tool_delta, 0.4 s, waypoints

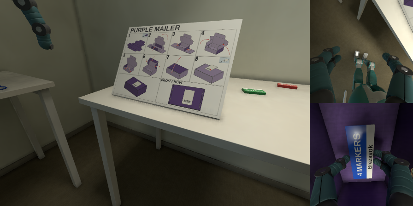R 618 161 150, 0 100 0, -44 0 -90, 55, tips 0 -36 146, 12 36 146, -12 36 146. L -240 0 222, 10 99 12, 96 -13 24, 102, tips 0 61 146, 12 -58 147, -12 -58 147. Base. Head 0 24. Camera 197, 0 41 91, 100 0 0

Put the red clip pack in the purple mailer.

R500501422500500500529t500485500i500514500m500514500 L498472475500500494480t500489500i500512500m500512500 B500500500
